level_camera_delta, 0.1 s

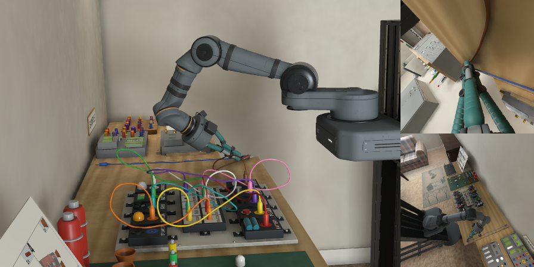R 104 496 1903, 75 59 32, -54 81 -23, 2. Camera 515, -1 21 98, 100 3 0

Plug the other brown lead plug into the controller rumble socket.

R500501501500500500498
